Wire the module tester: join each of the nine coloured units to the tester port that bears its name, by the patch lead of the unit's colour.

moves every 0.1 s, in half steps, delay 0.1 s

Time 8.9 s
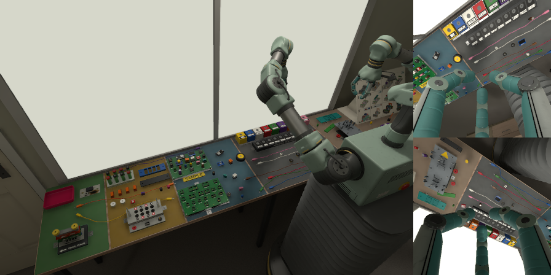C542 R687666513500600500406500465026t500479647i518510647m482510647e751635505 L584669523505600501594495533025t500521646i518490646m482490646e560625457

L539536509504508474500e488532512
L546540509506508471500e485538514
L555544510505506465500e483544513
L564542511508506460500e480548514
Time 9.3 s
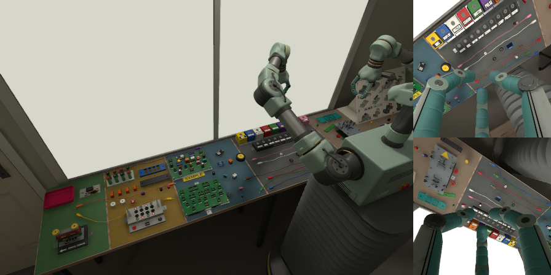C542 R687666513500600500406500465026t500479647i518510647m482510647e751635505 L591675526519598502594482529025t500521646i518490646m482490646e558629458

L573540511506504455500e481552512
L578536510508500449500e476556509
L584530509506496443500e474562508
L586522508504490439500e473568507
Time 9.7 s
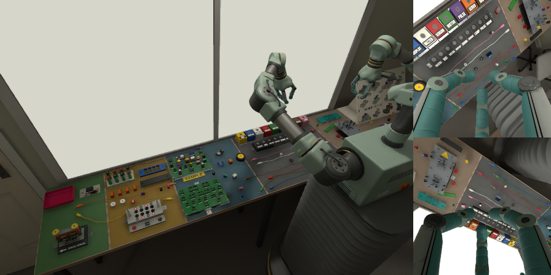C542 R687666513500600500406500465026t500479647i518510647m482510647e751635505 L604682528543590505587458526025t500521646i518490646m482490646e554636459

L588512509502486436500e474572505
L585500510499480429500e473574502
L579490513496476425500e472580500
L568480515491468422500e471578494
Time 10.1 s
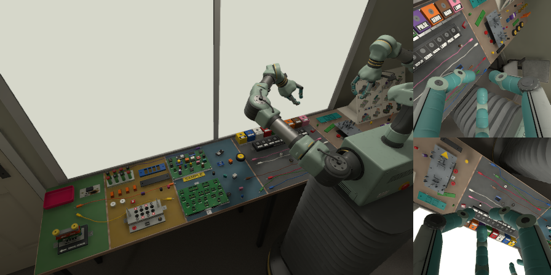C542 R687666513500600500406500465026t500479647i518510647m482510647e751635505 L619684530571569510564430532025t500521646i518490646m482490646e549647460

L555472522487462422500e472584492
L539466528480458420500e474586489
L521466534473452421500e477586488
L507468539466450421500e479582485
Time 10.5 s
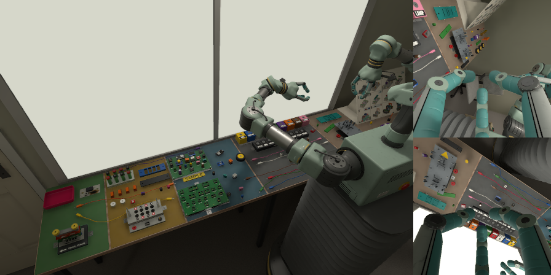C542 R687666512500600500406500465026t500479647i518510647m482510647e751635505 L629679535591534523520414547025t500521646i518490646m482490646e544659458

L494474541458448426500
L486480543455448428500
L477486542448448431500
L468498541445448432500
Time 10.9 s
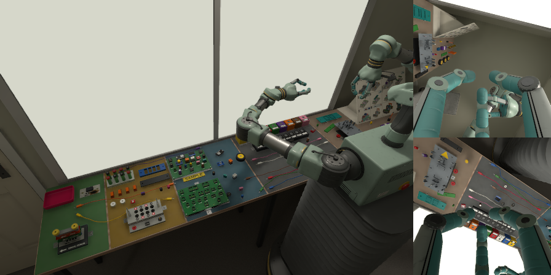C542 R687666513500600500406500465026t500479647i518510647m482510647e751635505 L628674542589504545470430565025t500521646i518490646m482490646e540671455

L458512538441448431500
L450528533440450433500
L444542527436452436500
L441556520437454438500
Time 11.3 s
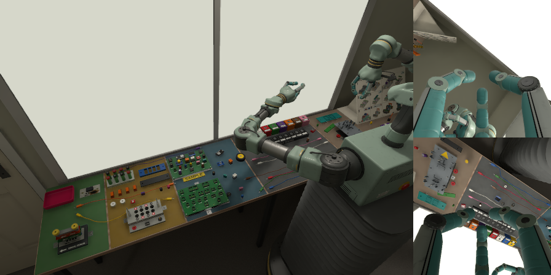C542 R687666512500600500406500465026t500479647i518510647m482510647e751635505 L621676550572493570432472567025t500521646i518490646m482490646e539682452

L440568510435454442500
L443580498435456444500
L444588487435456449500
L445598478432458450500
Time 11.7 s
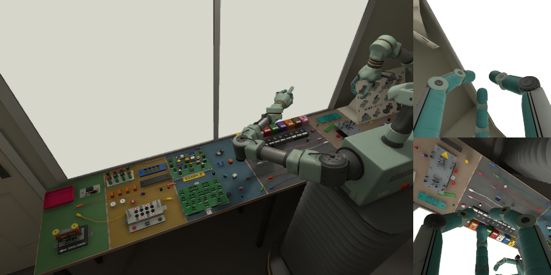C542 R687666513500600500406500465026t500479647i518510647m482510647e751635505 L611688552550502586415520549025t500521646i518490646m482490646e537691447

L446602470429458448500
L447604461427460444500
L451600454427460444500
L454594449428460445500
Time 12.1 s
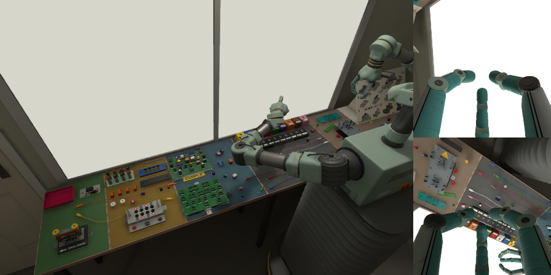C542 R687666512500600500406500465026t500479647i518510647m482510647e751635505 L602706548533525591420559513025t500521646i518490646m482490646e536697443

L460586443432462450500e485492482
L465578439436462454500e484486483
L468570436442464460500e483484482
L475562438446466465500
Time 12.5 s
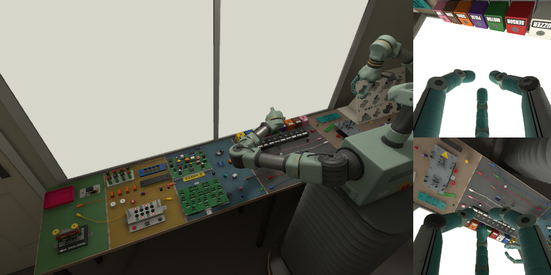C542 R687666512500600500406500465026t500479647i518510647m482510647e751635505 L595721539525551582441576471025t500521646i518490646m482490646e533697438

L476554439452468471500
L481548442456470476500
L484540446463474480500
L488534451468478483500
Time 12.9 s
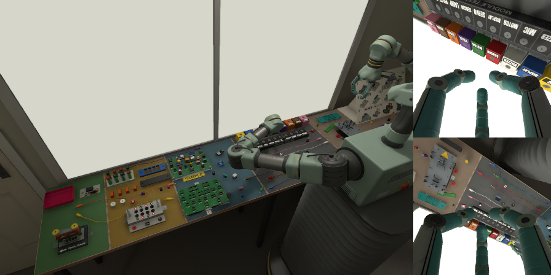C542 R687666512500600500406500465026t500479647i518510647m482510647e751635505 L591731529521568570462572442025t500521646i518490646m482490646e531695436

L490526459475482487500
L493520465480486490500
L495512474485488493500
L497506482489492495500
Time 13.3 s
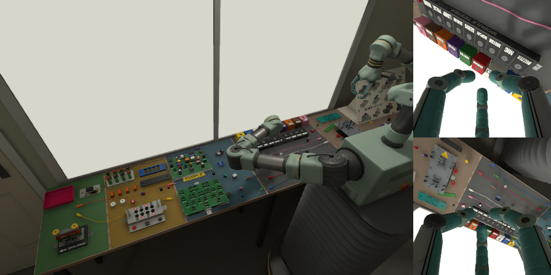C542 R687666512500600500406500465026t500479647i518510647m482510647e751635505 L589736522520576562474565429025t500521646i518490646m482490646e530694434

hold
hold
hold
hold
hold
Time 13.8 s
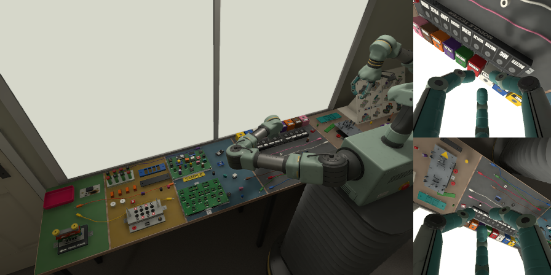C542 R687666512500600500406500465026t500479647i518510647m482510647e751635505 L589737521519578560477563426025t500521646i518490646m482490646e530693434

hold
L501498498
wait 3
R499500497500498500500 L501496498
R496504495497494501500
R494508494495488504500
R489512491492482505500e497508505
R487518490489476507500e499512506
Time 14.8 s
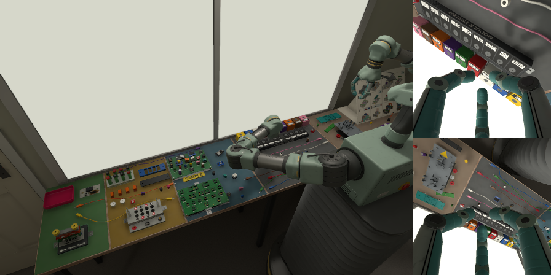C542 R686667512499600499407499462026t500479647i518510647m482510647e750636506 L589737521519578560477563426025t500521646i518490646m482490646e530693434

R482522487488470509500e498516508
R478528482483466513500e498522511
R473530479481462516500e497526512
R469532474479458520500e497528512
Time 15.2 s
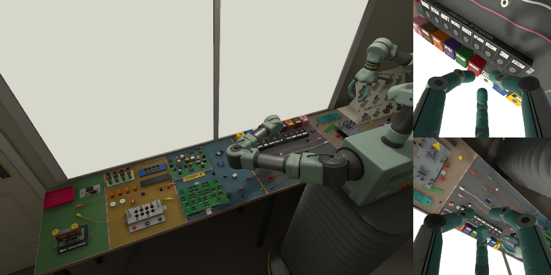C542 R684670511496600491414492449026t500479647i518510647m482510647e750638507 L589737521519578560477563426025t500521646i518490646m482490646e530693434

R464534471476454525500e496534514
R458536465474452531500e499538513
R454534460470452538500e499540513
R448530454469454544500e499542513
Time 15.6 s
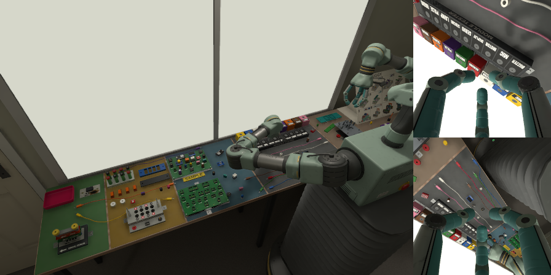C542 R678676506487596476432474432026t500479647i518510647m482510647e750643508 L589737521519578560477563426025t500521646i518490646m482490646e530694434

R443524451467456550500e502548513
R440518449466460556500e500548512
R435510449464464563500e500554512
R431500451464472567500e501554510
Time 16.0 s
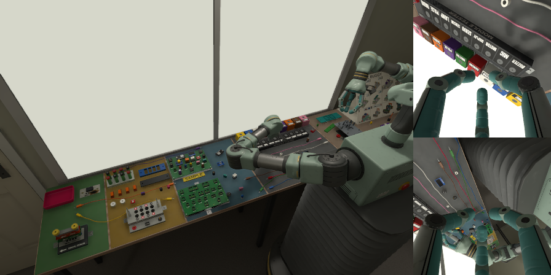C542 R668681498472585455461447425026t500479647i518510647m482510647e751650510 L589737521519578560477563426025t500521646i518490646m482490646e530693434

R429490459464480572500e502556508
R425482469464490574500e503556507
R424474482463502576500e501560505
R423470500464514574500e502560504
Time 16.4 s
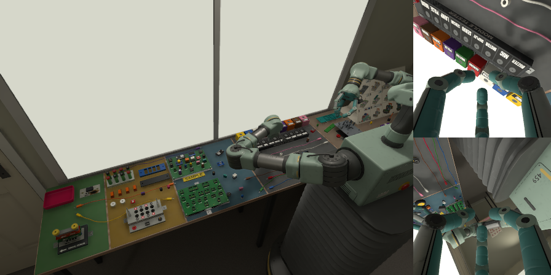C542 R656679491452558434497424435026t500479647i518510647m482510647e751659512 L589737521519578560477563426025t500521646i518490646m482490646e530694434

R425468520465528570500e506562501
R427468543466540564500e505558499
R431474563467550555500e510558495
R434480582469558544500e508554495 L501498498
